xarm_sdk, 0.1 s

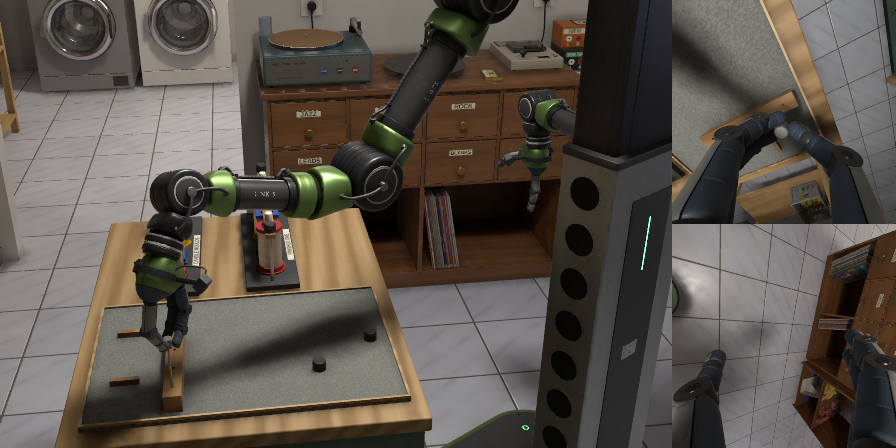R 384 -302 820, 50 -14 -86, 83 -22 51, 126, tips 0 -75 146, 12 74 147, -12 74 147. L 118 844 956, 0 0 -100, -46 89 0, 5, tips 0 12 145, 12 -7 147, -12 -13 147. Base. Camera -963 1337 1717, 71 -55 -44, -62 -79 -1
right.set_servo_cartesian([383.9, -302.4, 820.3, 149.0, 0.2, 75.1])
right.set_gripper_position(850)
right.move_thumb(0.0, -74.9, 145.6)
right.move_index(11.5, 73.7, 146.7)
right.move_middle(-11.5, 73.7, 146.7)
left.set_servo_cartesian([117.7, 843.9, 955.9, -180.0, -0.1, -152.6])
left.set_gripper_position(34)
left.move_thumb(0.0, 12.3, 145.4)
left.move_index(11.5, -6.6, 146.7)
left.move_middle(-11.5, -13.3, 146.6)
base.move(0.0, 0.0, 0.0)

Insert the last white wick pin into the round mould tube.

right.set_servo_cartesian([383.9, -302.5, 820.3, 149.1, 0.2, 75.1])
right.move_index(11.5, 73.6, 146.8)
right.move_middle(-11.5, 73.6, 146.8)
left.set_servo_cartesian([121.0, 842.7, 994.8, -179.9, -0.2, -153.3])
left.set_gripper_position(0)
left.move_thumb(0.0, 0.4, 139.6)
left.move_index(11.5, 0.4, 143.0)
left.move_middle(-11.5, -4.7, 142.6)
